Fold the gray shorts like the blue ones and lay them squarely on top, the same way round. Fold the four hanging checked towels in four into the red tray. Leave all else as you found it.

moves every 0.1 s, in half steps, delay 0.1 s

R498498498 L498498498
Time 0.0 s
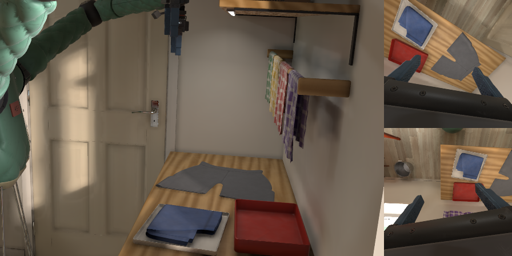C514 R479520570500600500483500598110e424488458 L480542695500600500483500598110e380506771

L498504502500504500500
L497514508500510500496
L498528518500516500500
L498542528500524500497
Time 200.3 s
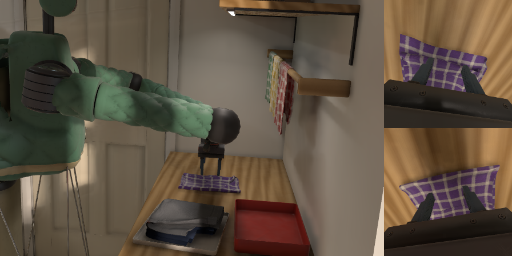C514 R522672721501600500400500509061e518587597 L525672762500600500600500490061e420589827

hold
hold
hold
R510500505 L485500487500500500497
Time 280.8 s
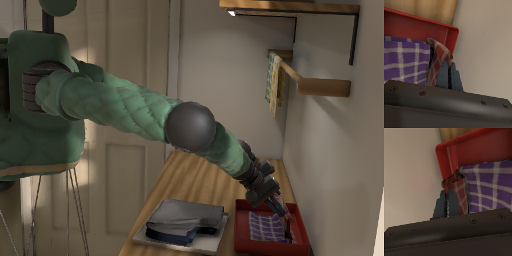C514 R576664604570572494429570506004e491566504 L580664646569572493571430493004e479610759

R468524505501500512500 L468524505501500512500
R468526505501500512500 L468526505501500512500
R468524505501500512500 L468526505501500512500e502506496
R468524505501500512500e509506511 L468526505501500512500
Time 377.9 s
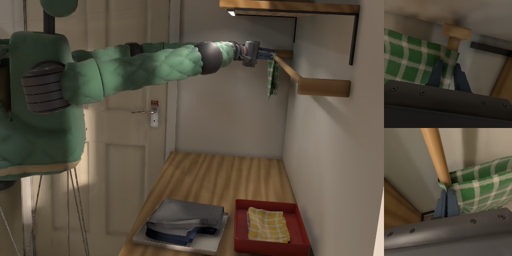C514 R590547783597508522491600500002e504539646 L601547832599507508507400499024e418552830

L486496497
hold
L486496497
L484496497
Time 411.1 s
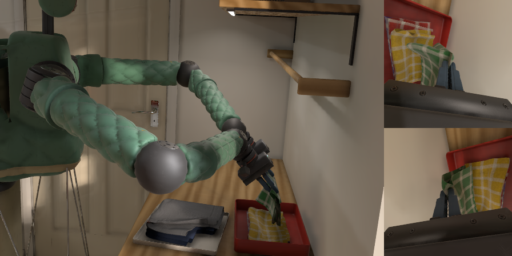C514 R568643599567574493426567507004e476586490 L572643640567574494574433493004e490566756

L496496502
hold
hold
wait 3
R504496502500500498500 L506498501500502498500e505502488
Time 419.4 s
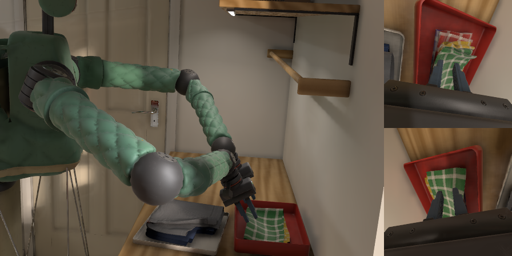C514 R550666601550586495414550508024e474593490 L554666641550586496586450492025e489575756

R488460503 L489460513
R486450505500500500507 L487450517500500500507
R484444503 L486444519
R484446503 L483446517e495468514
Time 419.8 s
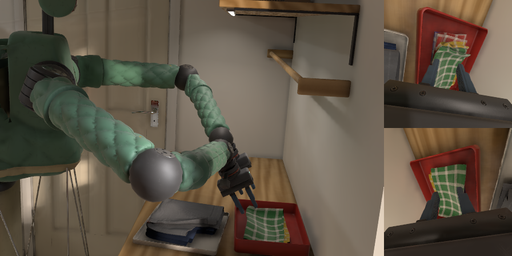C514 R548658602550587495414550508037e473590489 L552658644550586496586450492038e487571761

R486452503e506482501 L487454515
R488468503 L491468511
R494480503 L495482506
R496496502500500500503 L496494502500500502503
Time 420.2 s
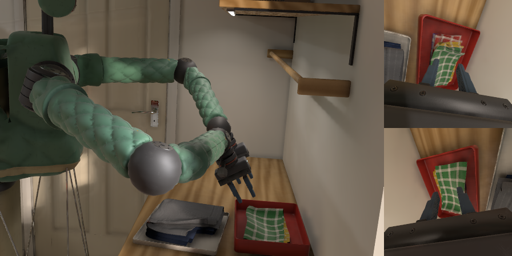C514 R546650602550586495414550508037e473586488 L550650647550586496586450492038e486564764

R498498502
hold
hold
hold
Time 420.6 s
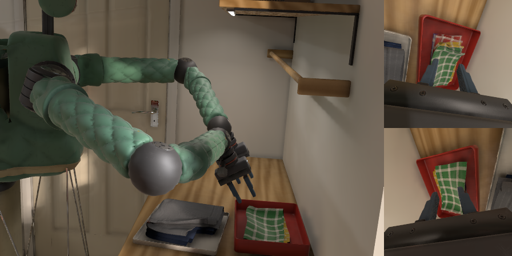C514 R546650602550586496414550508040e473586488 L550650647549587496586450491041e486564764

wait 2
R490490503500500502500 L490490505
R482480504500500502504 L483480508500500500504
R470468507500500502500 L471468513500500502500
R463460509498500504508 L463460515500500504508
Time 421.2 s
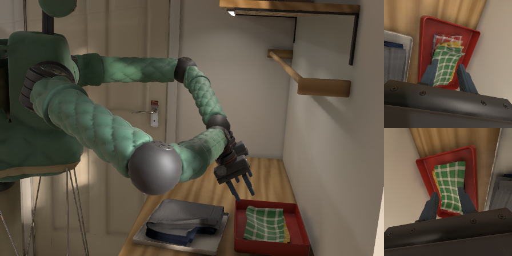C514 R544648602549587496413549509040e473585487 L548648647549587496586450491041e485563765

R455454510 L455454518501500506500
R453450510500500504503 L453452518501500506503
R453450510501500506500 L453452518501500506500
R453450510501500506504 L453452516500500504504
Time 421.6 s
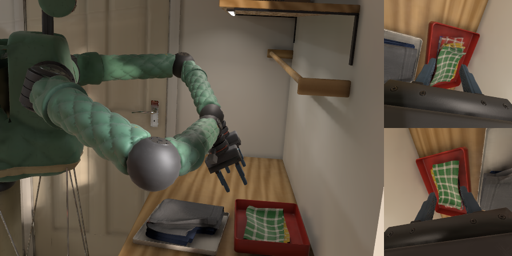C514 R536640604547588496412547508051e472583486 L540639651547588496588453491052e483558771

R453450510501500506500 L453452518501500506500e487470517
R453450510501500506503e506482503 L454452520501500506503
R455454510501500506500e506480501 L453454518501500506500
R460458507500500504500 L459458516
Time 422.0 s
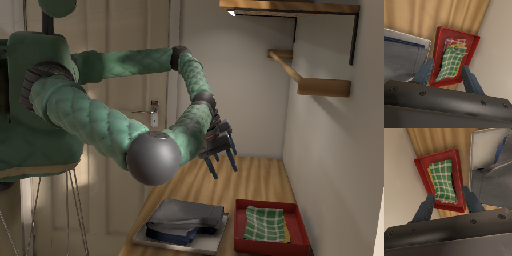C514 R526630606543590496410543509058e472579486 L531630654543590496590457491059e479550776

R466466507500500504500 L469466513500500504500
R476476506 L477474508
R486486505 L486486505
hold
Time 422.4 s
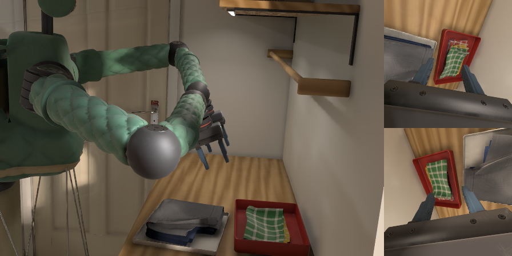C514 R519623607541591496409541509058e473576486 L524623657541591496591459491059e476546779

hold
hold
hold
hold
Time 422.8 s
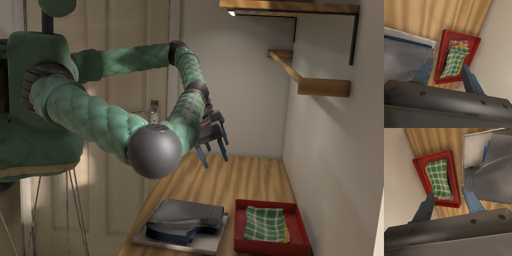C514 R519623607541591496409541509058e473576486 L524623657541591497591459491059e476546780

hold
hold
hold
hold
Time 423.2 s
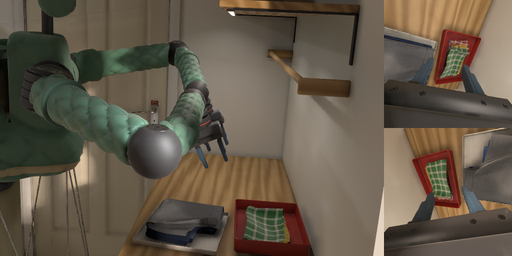C514 R519622607541591496409541509058e473576486 L524623657541591497591459491059e476546780

hold
hold
hold
hold
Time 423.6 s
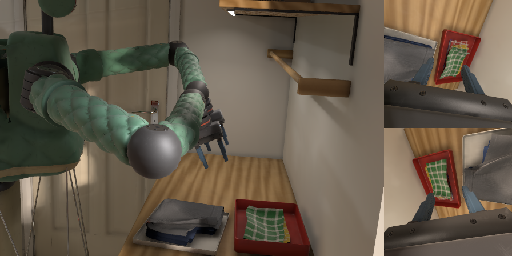C514 R519623607541591496409541509058e473576486 L524623657541591497591459491059e476546780

done
